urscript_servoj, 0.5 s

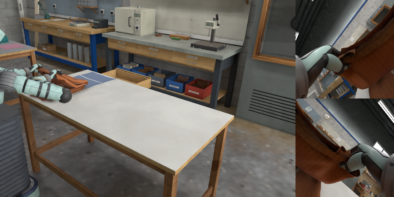R joints 63 52 -63 133 7 -109 120, 548 -113 957, 84 0 -55, 55 0 84, 2, tips 14 32 104, 18 47 105, 6 46 105. L joints 64 48 -64 130 7 -110 119, 554 94 957, 84 0 -55, -55 1 -84, 1, tips 14 -35 103, 17 -50 105, 2 -48 105. Torso joints 161. Base. Camera -620 -1580 1575, 78 48 -40, 53 -85 3
servoj([1.0955, 0.9027, -1.1033, 2.3239, 0.1205, -1.8969, 2.0891]) # right
rq_move(250) # right
set_thumb([0.014, 0.032, 0.104]) # right
set_index([0.018, 0.047, 0.105]) # right
set_middle([0.006, 0.046, 0.105]) # right
servoj([1.1221, 0.8348, -1.1091, 2.2774, 0.1305, -1.9166, 2.0702]) # left
rq_move(250) # left
set_thumb([0.014, -0.035, 0.103]) # left
set_index([0.017, -0.050, 0.105]) # left
set_middle([0.002, -0.048, 0.105]) # left
set_torso([0.161])
set_base([0.000, 0.000, 0.0000])

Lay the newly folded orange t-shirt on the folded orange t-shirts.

servoj([0.9966, 0.8753, -1.1926, 2.3438, -0.0321, -1.9415, 2.1441]) # right
rq_move(255) # right
set_thumb([0.018, 0.065, 0.084]) # right
set_index([0.016, 0.024, 0.092]) # right
set_middle([0.005, 0.033, 0.098]) # right
servoj([1.0248, 0.8034, -1.1971, 2.2992, -0.0099, -1.9791, 2.1290]) # left
rq_move(255) # left
set_thumb([0.018, -0.065, 0.084]) # left
set_index([0.016, -0.024, 0.092]) # left
set_middle([0.004, -0.037, 0.099]) # left
set_torso([0.162])
set_base([0.000, 0.000, 0.0001])
